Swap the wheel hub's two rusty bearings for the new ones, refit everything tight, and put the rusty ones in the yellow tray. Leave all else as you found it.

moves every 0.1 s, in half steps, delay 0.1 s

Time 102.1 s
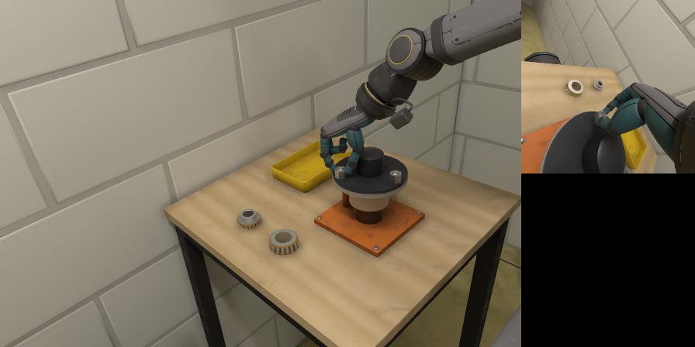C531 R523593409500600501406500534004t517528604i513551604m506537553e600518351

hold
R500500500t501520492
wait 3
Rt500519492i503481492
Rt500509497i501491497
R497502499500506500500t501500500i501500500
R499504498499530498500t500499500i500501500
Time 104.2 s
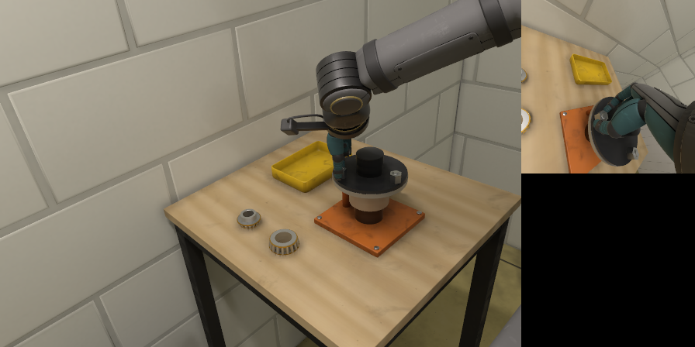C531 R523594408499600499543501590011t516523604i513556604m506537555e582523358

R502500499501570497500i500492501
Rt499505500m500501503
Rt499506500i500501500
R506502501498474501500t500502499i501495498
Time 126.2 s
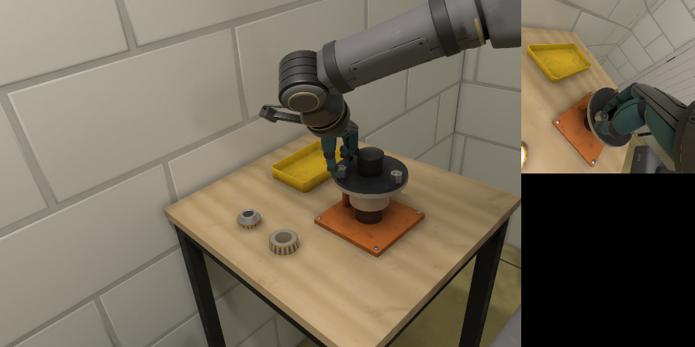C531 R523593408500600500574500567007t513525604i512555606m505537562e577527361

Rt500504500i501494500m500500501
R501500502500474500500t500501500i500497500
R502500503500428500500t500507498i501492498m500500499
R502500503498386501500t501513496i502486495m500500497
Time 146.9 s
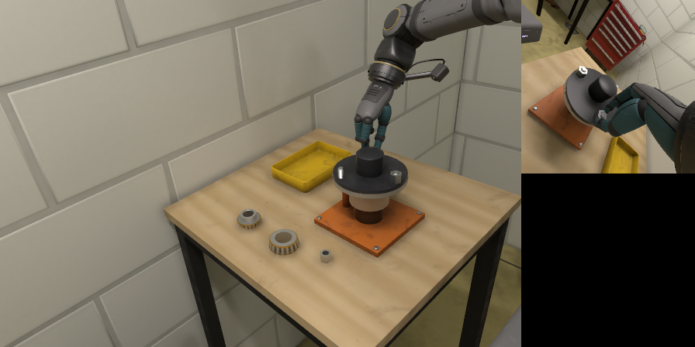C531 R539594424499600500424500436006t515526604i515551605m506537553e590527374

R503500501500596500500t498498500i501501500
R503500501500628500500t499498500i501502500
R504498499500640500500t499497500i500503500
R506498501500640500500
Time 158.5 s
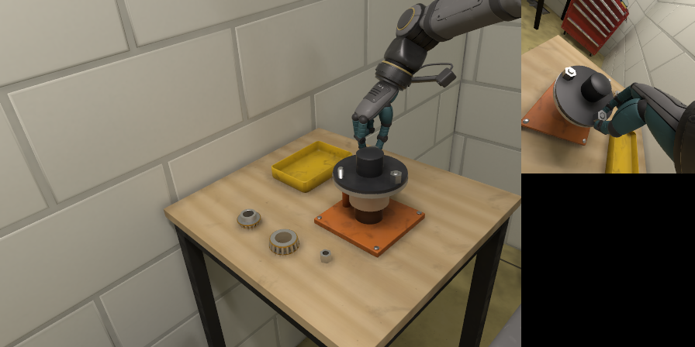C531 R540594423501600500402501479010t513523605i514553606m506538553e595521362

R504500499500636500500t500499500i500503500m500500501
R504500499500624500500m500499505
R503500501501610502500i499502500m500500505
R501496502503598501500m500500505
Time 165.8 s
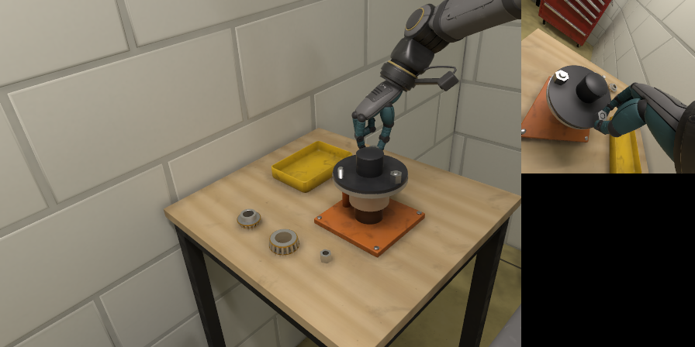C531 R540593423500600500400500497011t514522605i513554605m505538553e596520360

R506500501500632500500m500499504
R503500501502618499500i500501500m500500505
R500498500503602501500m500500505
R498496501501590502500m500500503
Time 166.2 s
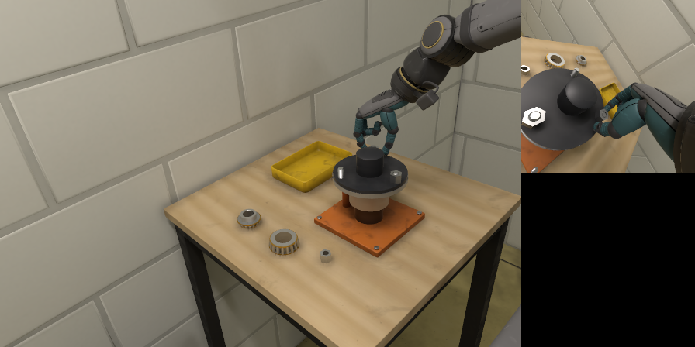C531 R541594423501600500422501562015t513520605i513558606m505537558e603517349

R498496501501586502500m500500502
R500498500500588500500m500500502
R501498502502592499500t500502500i500498500m500499503
R501498504503574501500t500506500i500494500
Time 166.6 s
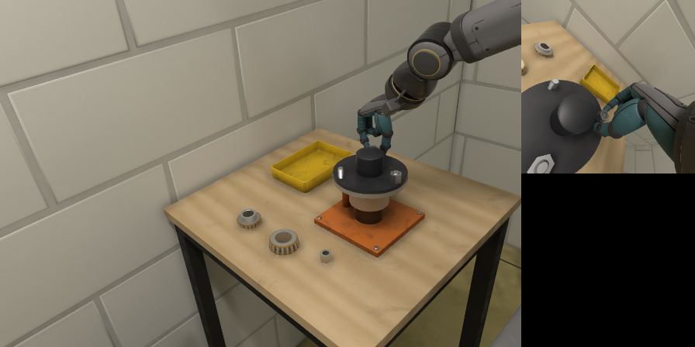C531 R541593422501600499461502592014t513521605i513558606m505537561e603517347

R501498504504546502500i500494500
R501498504t500505500i500493500
Rt500505500i501494500
R501500502499480498500t500505498i501494498m500500499
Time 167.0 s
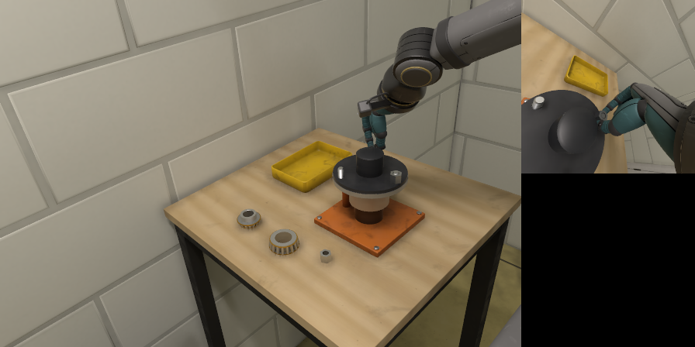C531 R541593423500600500480500598007t513525605i513552607m505536563e602517348

R500500500497448499500t501511496i502488495m500500498
R499500503497424499500t501517494i502483493m500500497
R499498503500414500500i503483493
R501498504501414502500i503482493m500500497
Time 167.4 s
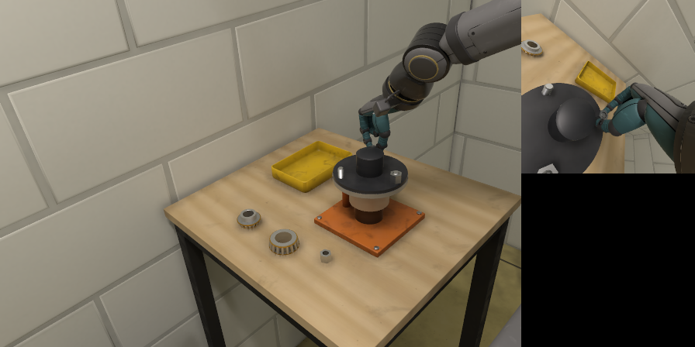C531 R541593423501600499448502586004t513527604i513552605m506536560e604517347

R499498503501412502500t501514495m500500497
R499498503501406502500i503483494
R498498504501388502500m500500497
R495498503501372502500
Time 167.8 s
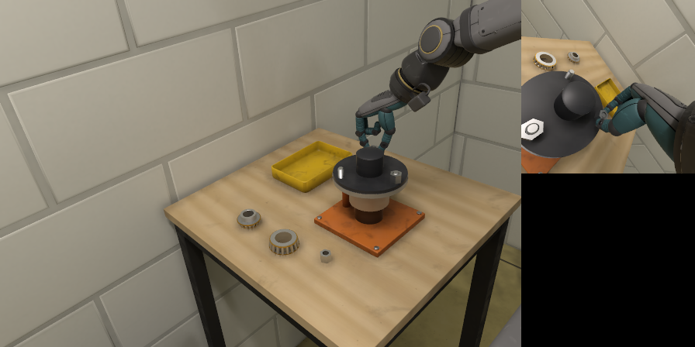C531 R541593423501600499412502548004t513527604i513552606m506536557e602518351

R495496503499360503500
R494496502499356503500m500500498
R496498501499356503500
R497498499499368503500
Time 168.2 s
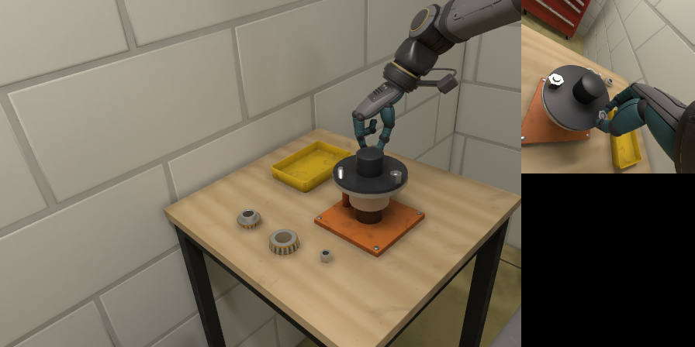C531 R540593423501600500405501470005t513526604i514550605m506537555e593523366

R500498500499410503500t501516495m500501498
Rt501511497i501490497m500501499
Rt500502499i500498499m500500501
R501498502501512497500t500499500i500501500m500499501
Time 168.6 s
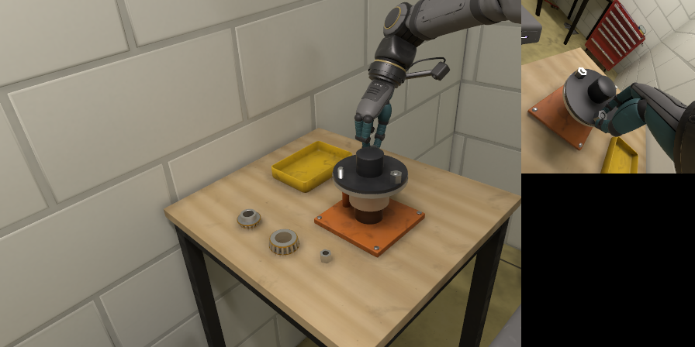C531 R540593423499600500424499435006t513525604i514552606m506537554e588527374

R501498502501556497500t500498500
R501498502501600497500t500498500i500501500
R504498502500630500500t500497500i500502500
R506500501500640500500t500496500i500504500
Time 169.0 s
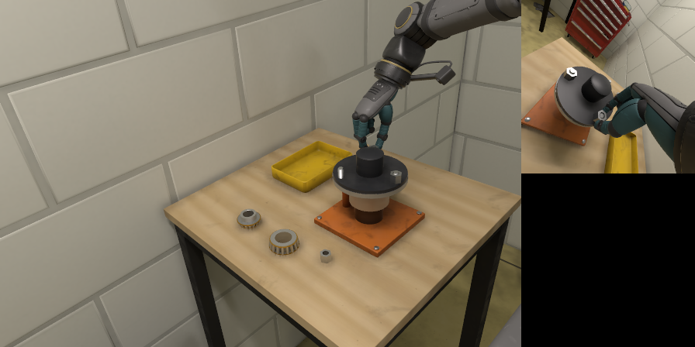C531 R540593424501600500403501474009t513523604i514553606m506536554e593522365

R506500501500640500500t500498500
R506500498500634500500i500503500m500500501
R504498499501618502500i499502500m500500504
R502498499503604501500m500500505
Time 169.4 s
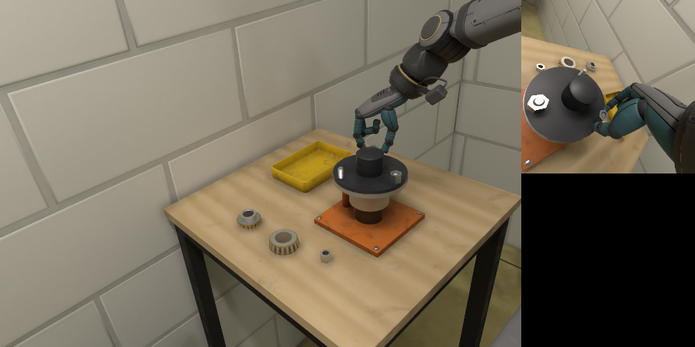C531 R541593423501600499417501556013t513521604i514557606m506536556e602518351

R498498501503592501500m500500505
R497498499501588502500t499500500m500500504
R498498501501588502500m500500503
R499498503501592502500i499498499
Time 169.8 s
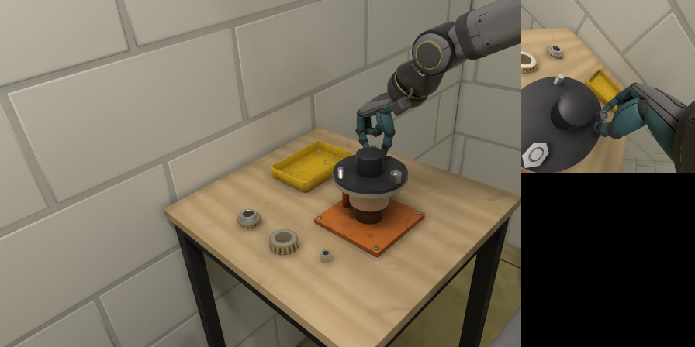C531 R541593423500600499449501586013t513521604i513558606m506536561e604517347

R501498504503576501500t500505500i500494500
R502498506503548501500
hold
R501498502t500504500i500499499
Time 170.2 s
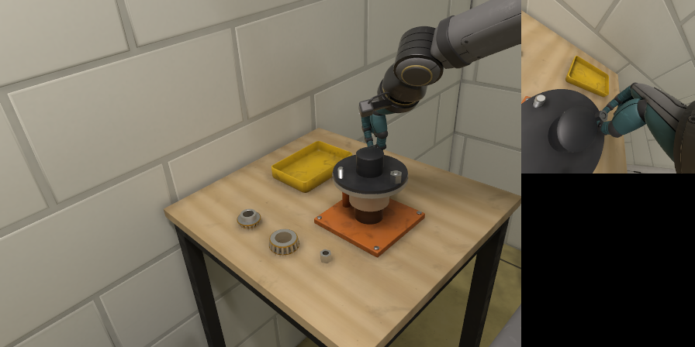C531 R541593423500600500480500598007t513525604i513553606m506536562e602517348

R501498502500502500500t500503499i500495498
Rt500509498i501489497m500500499
Rt501514495i503484494m500500497
Rt501515495i503484494
R500500500t501516495i503484494m500500497
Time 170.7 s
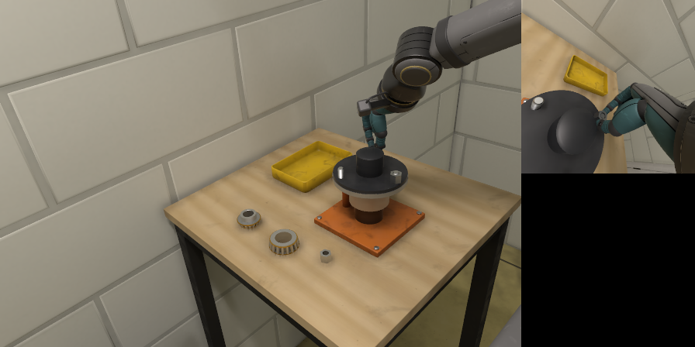C531 R541593423500600500481500598005t513526604i514551605m506536560e602517348

Rm500500497
R500498500500492500500
R500500500500466500500m500500497
R500500500497438499500
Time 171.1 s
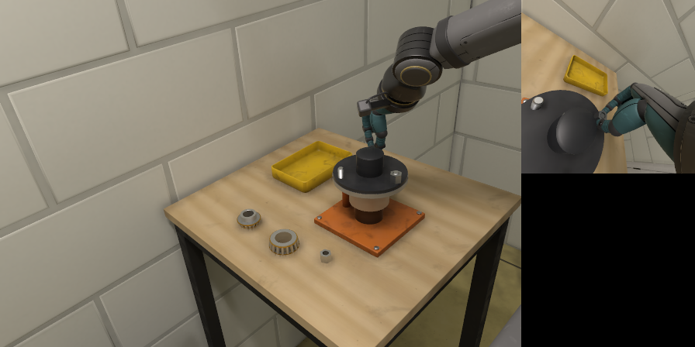C531 R541593423500600500478500598004t513527604i514551605m506536557e602517348

R498500501498418501500
R499500503500414500500t502514495m500500498
R499500503501412502500
R499500503501412502500
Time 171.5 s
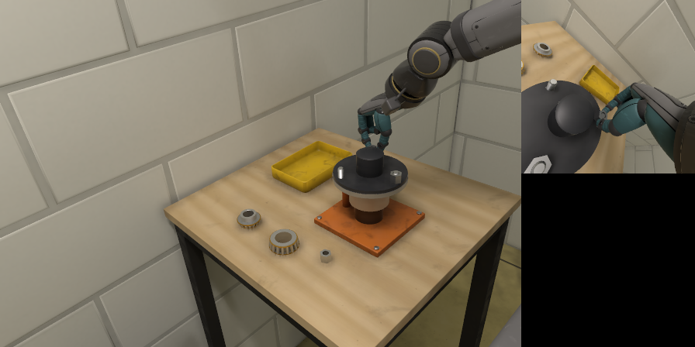C531 R541593423501600499434501575004t513527604i514552605m506536554e604517348

R499500503500400500500m500501499
R497498502501384502500
R497498502499368503500
R496498501499358503500
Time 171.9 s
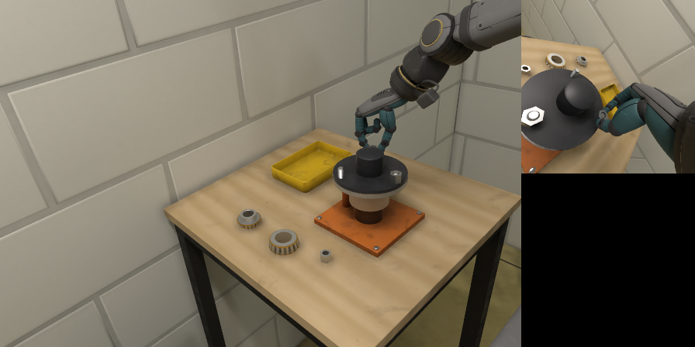C531 R540593423501600500403501523005t513527604i514551605m506537553e599519355

R496498501499354503500
R496498501499354503500
R498498501498384501500
R500500500498430501500t502515495i501485495
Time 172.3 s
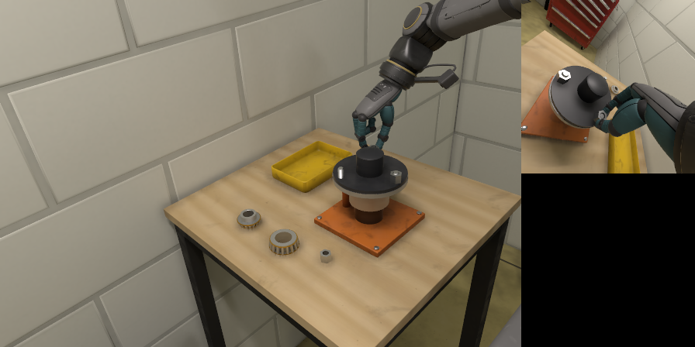C531 R540593424500600500416500446005t514526604i514550605m506537553e589526371

Rt500507498i500493498
Rt499500500i501500500
R501498502502528499500t499499500i501501500
R501500502502574499500t500498500i501502500
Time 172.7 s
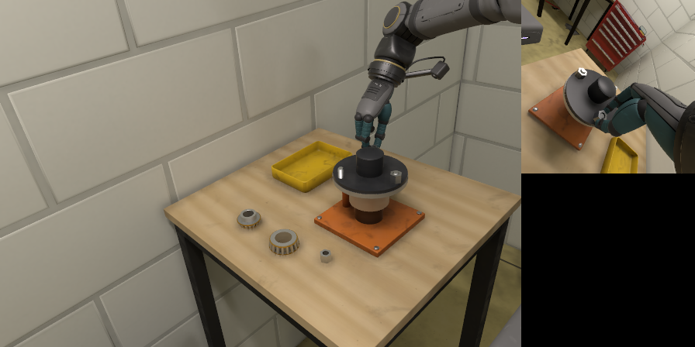C531 R540593423500600500422500437007t514525604i514552606m506537553e588527373

R504500502502616499500t500498500i500502500
R504500499500638500500t500497500i500503500
R506498501498640501500
R504498499500636500500
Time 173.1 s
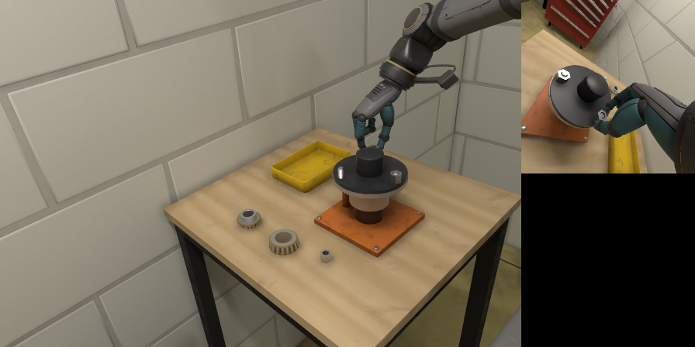C531 R540593424501600500400501493011t513523604i514555606m506537553e597520359

R504500499500624500500i500502500m500499503
R503500501500610500500i499502500m500499506
R501498502501598502500m499499507
R498498501501590502500t499499500
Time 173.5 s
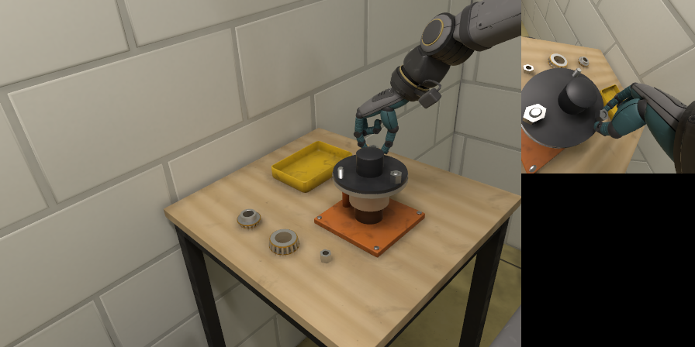C531 R541593423501600499423502564012t513522604i513557606m506536558e604517349

R497498499501588502500m500501504
R498498501501590502500m500500502
R499498503503590501500t500502500i500497500m500501502
R501496504503568501500t500505500i500494500m500500501
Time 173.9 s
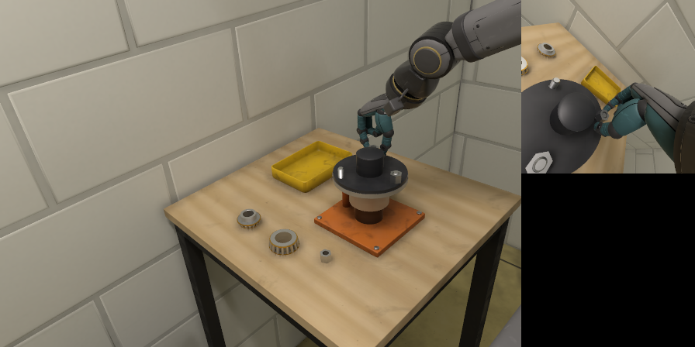C531 R541593423500600499458501591013t513521604i513558606m505536562e603517347

Ri500494500
Rt500504500i500493500
R501500502500500500500t500504500i500498499
R501500502500474500500t501504499i501493498
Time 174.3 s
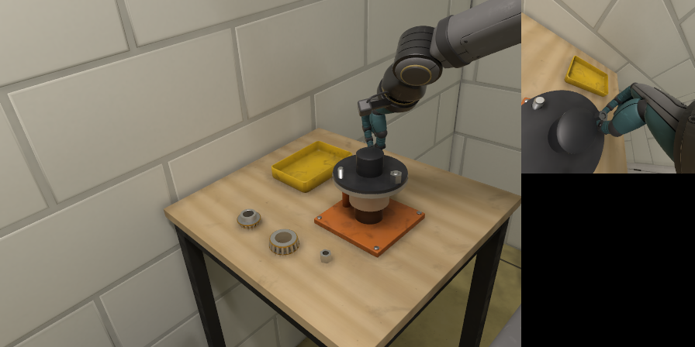C531 R541593423500600500480500598007t513525605i513553606m505536562e602517348

R501500502499442498500t501510497i502488496m500500498
R499500503500420500500t501516494i503482493m500500497
R499500503500414500500t501515495
R501498504501412502500i503482493m500500497
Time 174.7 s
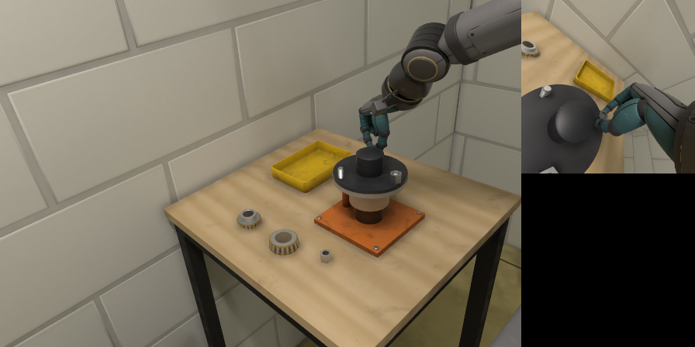C531 R541593423501600499451501587004t513527604i513552606m505537560e604517347

R501498504501410502500m500500497
R498498504501426502500
R498498504501454502500t501515495m500500497
R499494503
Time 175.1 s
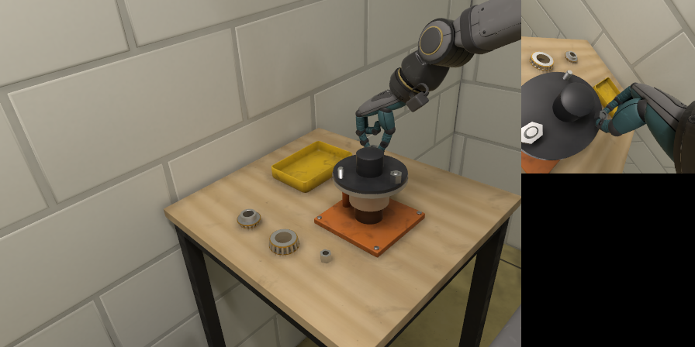C531 R540593423500600500417500556004t513527604i513551605m506537557e603518350

R501492502
R501490502m500500498
hold
hold
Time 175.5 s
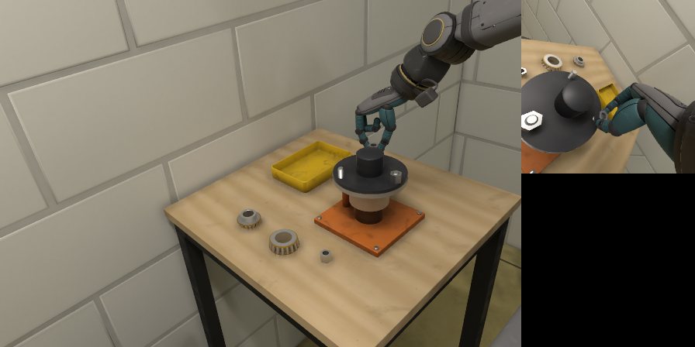C531 R540592423500600500415500552005t513526604i513551605m506537555e603518350

Ri503483494m500501498
hold
hold
R500486500
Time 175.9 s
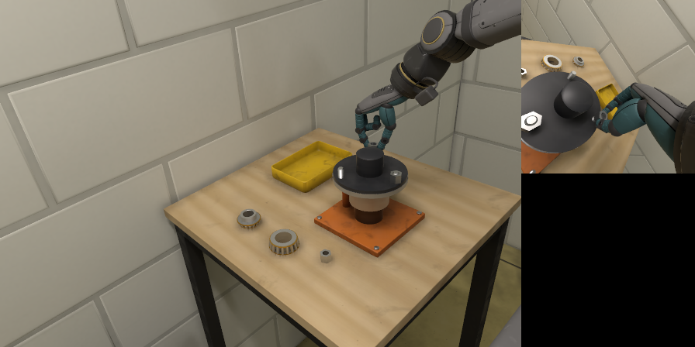C531 R540592424500600500415500552005t512527604i514551606m506538553e603518350

R501472502500496500500t502514495i502485494
R506464508500482500500t502513496
R513470520500464500500i502486495
R525502534500448500500t502513496
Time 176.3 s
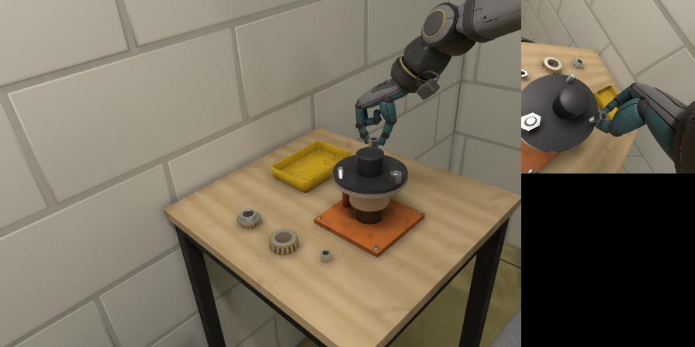C531 R541587424500600500411500545005t512526604i513550605m506538553e603518351

R534540547500438500500i502487495
R541582557498434501500t502512496
R542608559499434503500
R537622552501438502500i502488496
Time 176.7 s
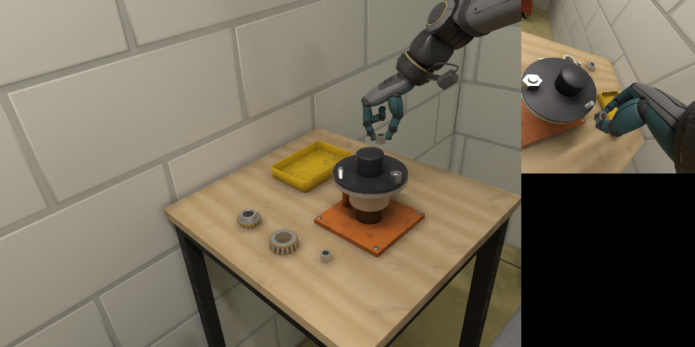C531 R546595431501600500401501515006t512526604i513550605m506538553e595521364

R532624541501444502500
R522610526500456500500
R513592516500470500500e473546561
R504564507
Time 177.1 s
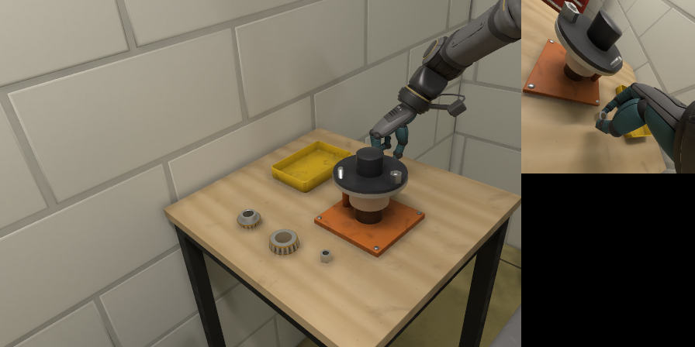C531 R552616438500600499402500482006t512526604i514551606m506538553e589531380

R501544502502492499500t502509498i501491497
R500522500t501503499i500497499
Rt500499500i500501500
R500502500t500499500i500501500
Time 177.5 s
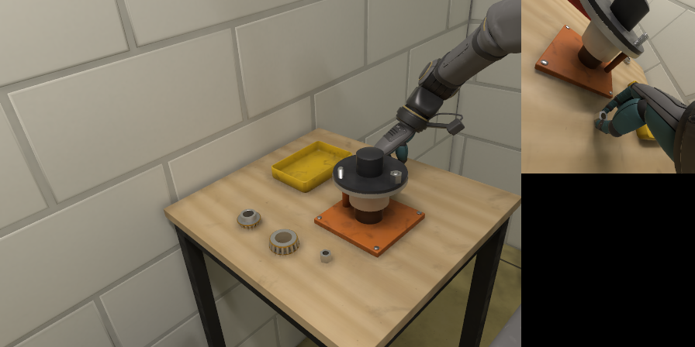C531 R552622438500600500402500479007t512525604i514551606m506538553e588533382

Rt500498500i500502500
Rt500498500i500502500
Rt500495500i500506500m500500501
Rt500496500m500499505
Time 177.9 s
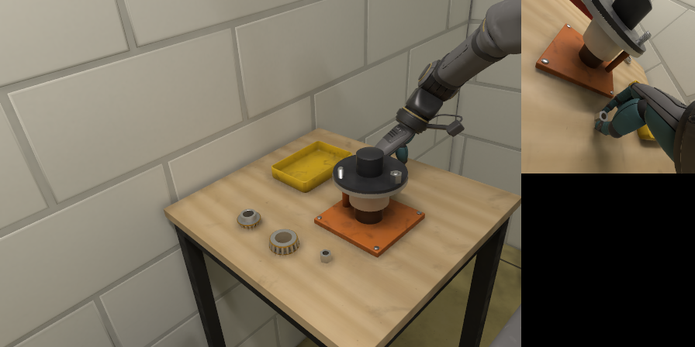C531 R552622438500600500402500479011t512522604i514554606m506538553e588533382

Rt500498500i499504500m500498506
R500498500t501500500m500499506
R500482500m500500505
R500458500500502500500
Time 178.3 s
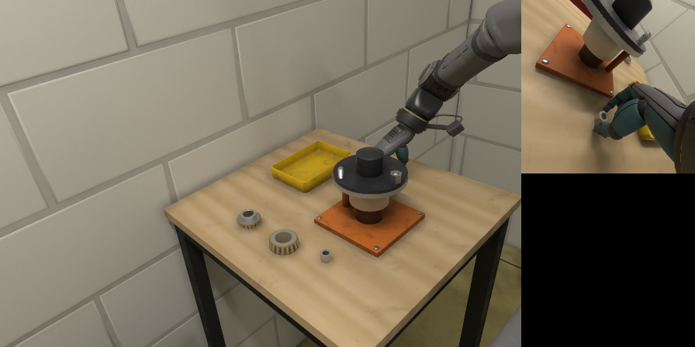C531 R552622438501600500402501479014t512520604i513558606m506536559e588533382

R498424494501506502500
R497394485501514502500m500500502
R494372466500520500500
R491360446498526501500
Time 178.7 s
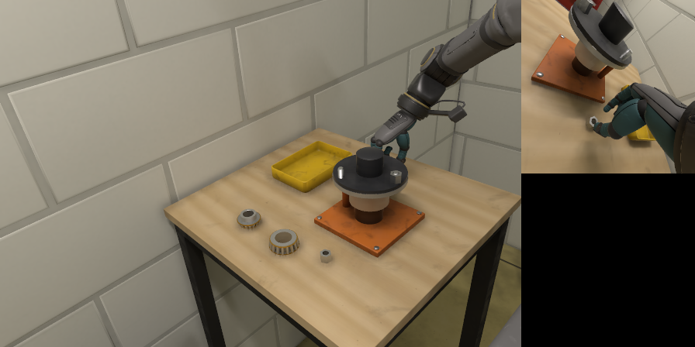C531 R551609437500600501401500484014t513520604i513558606m506536562e591526374

R485362423498530501500
R482372404498534501500
R477394386499536498500
R476418374499540498500
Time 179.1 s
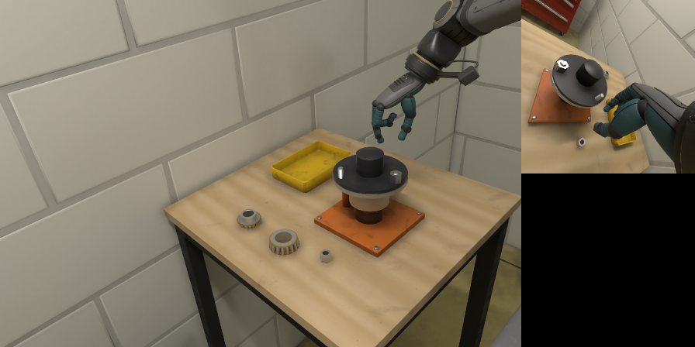C531 R548585422500600501400500504014t513520604i513558606m506536563e602518353

R477458379500542500500
R479496394498540501500
R484524426498532501500
R491538458498524501500
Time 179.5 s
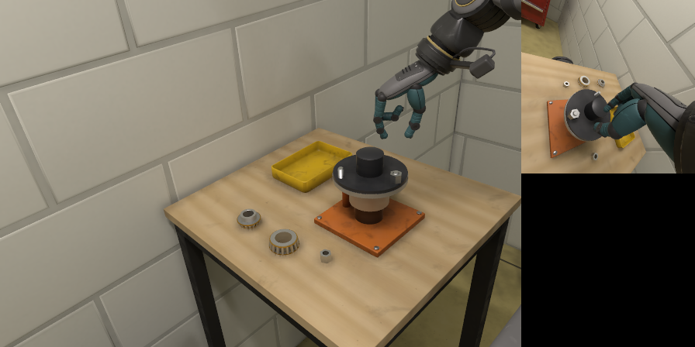C531 R545580404500600501403500524014t513520604i513558606m506536563e615518337

R496532483
hold
hold
hold
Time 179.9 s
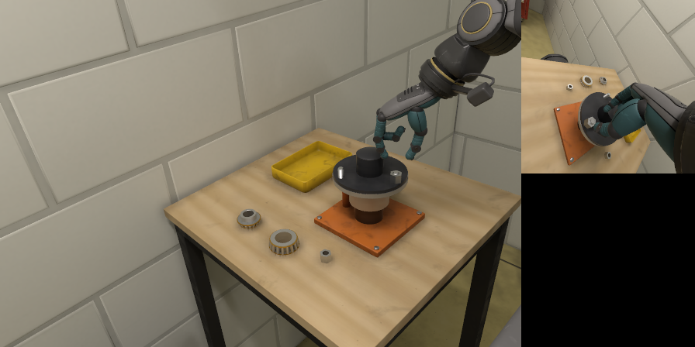C531 R544585401500600501405499532014t513520604i513558606m506536563e616518335

hold
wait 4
R501518502
R501536504
R501552504499502498500
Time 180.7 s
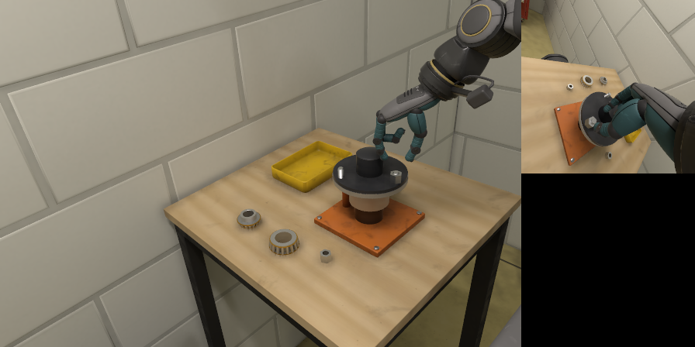C531 R544587401500600500405500532014t513520604i513558606m506536563e616518336

R502550506t500502500i500496499
R501536504t500508500i500493499
Rt500510500i500494500
Rt500504500i500496500
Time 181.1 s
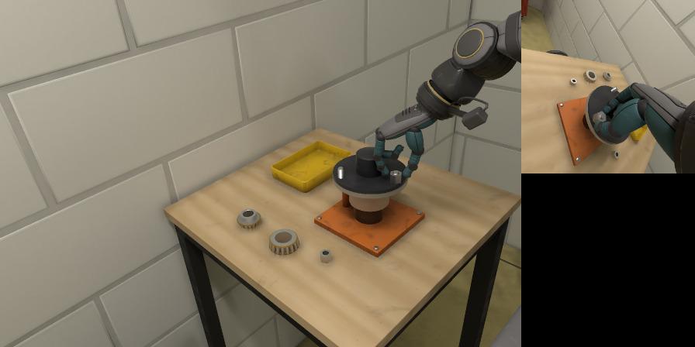C531 R544593401500600500405500532006t513526605i513553605m506536563e614518338

R499506503500492500500t500498500i501496500
R498506501499456498500t501505498i501495498
R498506501499412498500t501515495i502487495m500500498
R497506502499376498500t502523492i504479491m500500497
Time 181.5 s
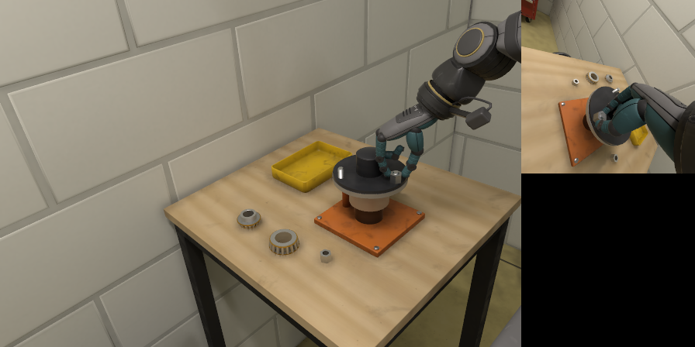C531 R544594401500600501401500514005t513527604i513552605m506536562e612517341

R495504503497360499500t502523491i504477490
R496502501498354501500i504478490m500500497
R496502501498354501500m500500497
R497502499498354501500i503479491
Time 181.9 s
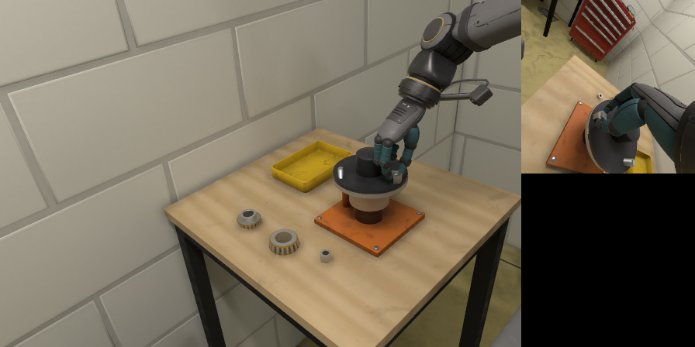C531 R544594401500600501422501438004t513527604i515551605m506536558e597519356

R499502498500354500500m500500497
R499502498499352498500
R499502498499360498500
R500502500497400499500i503479490m500500498
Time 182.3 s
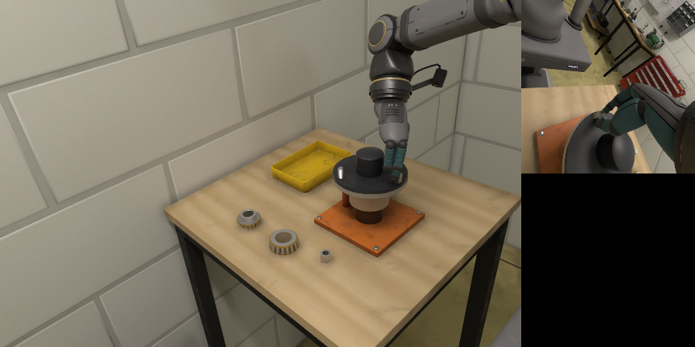C531 R544594401500600501493501400003t513527604i514551605m506536555e585525365

Rt501517494i502484493
Rt500506498i500494498m500500499
R498502501500502500500t500499500i500501500m500500501
R498502501502544499500t500498500i501501500
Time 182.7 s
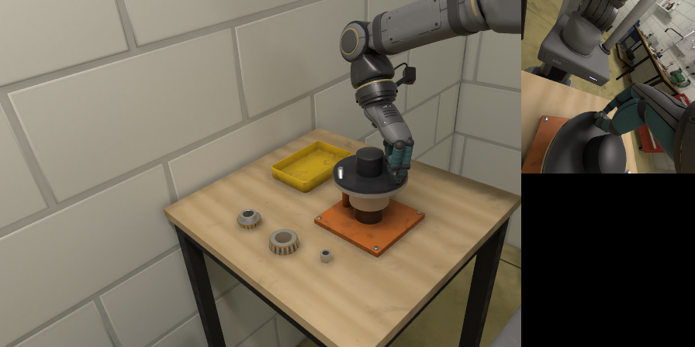C531 R544594401500600500515500401005t513527604i513552605m506536554e582526367

R499502503502590499500t500498500i501502500
R502500503500628500500t500498500i500502500
R503498505500642500500t500497500i500503500
R503498505498646501500i500503500
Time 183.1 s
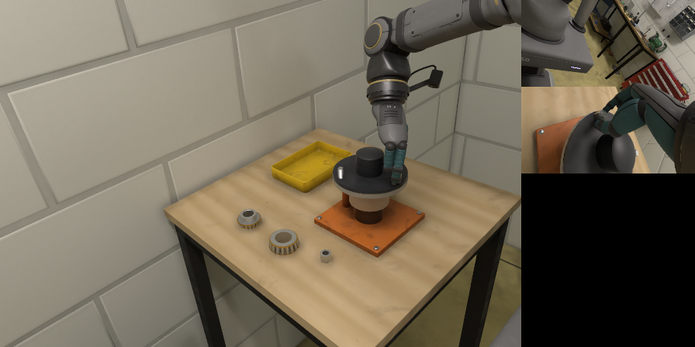C531 R544594401501600501448501415010t513523604i514555605m506536555e590522362

R502498503498644501500i500501500
R504498502498644501500t500498500m500500502
R504498502500644500500i499500500m500500504
R504498502500644500500i499501500m499500505
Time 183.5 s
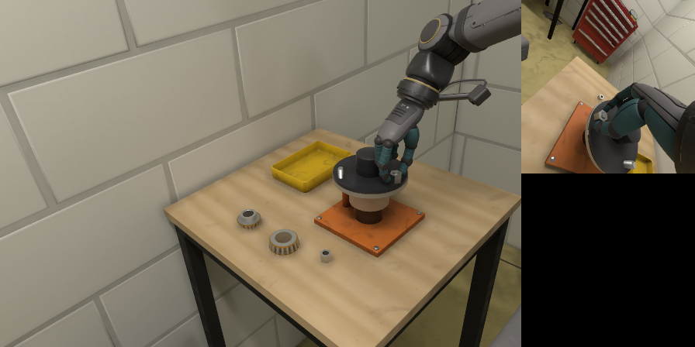C531 R544594401501600500402501482012t513521604i513556605m506536558e604517350

R503498501500634500500t499502500i499499500m499500506
R501498502501596502500t500505500i500496500
Ri500496500m500501502
Ri500496500
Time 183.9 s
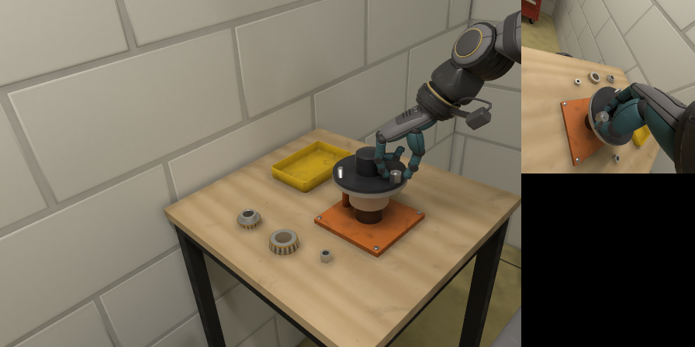C531 R544594401500600500405500532007t513525604i513554605m505536562e614518338

R498502504500496500500t500503500i500496500
R498502504499456498500t500503500i500501500
R498502504499410498500i501496499
R498502504499374498500t501511496i502487495m500500499
